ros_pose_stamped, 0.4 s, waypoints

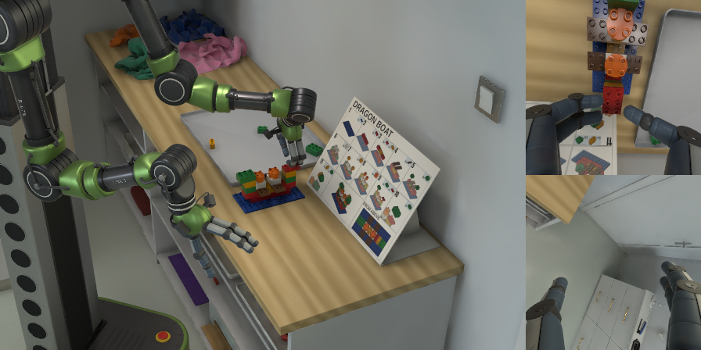R 560 -268 1024, 75 -7 -66, 66 -5 75, 126, tips 0 -75 146, 12 74 147, -12 74 147. L 494 363 873, -1 3 -100, -69 73 3, 24, tips 0 21 129, 12 -20 130, -12 -20 130. Base. Camera 1057 -1452 2106, -28 78 -56, 94 33 0
right_pose: {position: {x: 0.5598, y: -0.2683, z: 1.0238}, orientation: {x: 0.670, y: 0.618, z: 0.276, w: 0.304}}
right_gripper: {position: 0.1261}
right_thumb: {thumb_x: 0.0000, thumb_y: -0.0749, thumb_z: 0.1456}
right_index: {index_x: 0.0115, index_y: 0.0737, index_z: 0.1467}
right_middle: {middle_x: -0.0115, middle_y: 0.0737, middle_z: 0.1467}
left_pose: {position: {x: 0.4941, y: 0.3629, z: 0.8728}, orientation: {x: -0.370, y: 0.929, z: 0.017, w: 0.003}}
left_gripper: {position: 0.0244}
left_thumb: {thumb_x: 0.0000, thumb_y: 0.0211, thumb_z: 0.1290}
left_index: {index_x: 0.0115, index_y: -0.0205, index_z: 0.1303}
left_middle: {middle_x: -0.0115, middle_y: -0.0204, middle_z: 0.1302}
base: {forward: 0.0000, left: 0.0000, turn_left: 0.000}

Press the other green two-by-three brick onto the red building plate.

right_pose: {position: {x: 0.5602, y: -0.2683, z: 1.0234}, orientation: {x: 0.670, y: 0.618, z: 0.276, w: 0.305}}
right_index: {index_x: 0.0115, index_y: 0.0736, index_z: 0.1468}
right_middle: {middle_x: -0.0115, middle_y: 0.0736, middle_z: 0.1467}
left_pose: {position: {x: 0.4970, y: 0.4625, z: 0.8799}, orientation: {x: -0.149, y: 0.989, z: 0.014, w: 0.009}}
left_gripper: {position: 0.0262}
left_thumb: {thumb_x: 0.0000, thumb_y: 0.0224, thumb_z: 0.1294}
left_index: {index_x: 0.0115, index_y: -0.0210, index_z: 0.1309}
left_middle: {middle_x: -0.0115, middle_y: -0.0209, middle_z: 0.1308}
base: {forward: 0.0000, left: 0.0001, turn_left: 0.000}
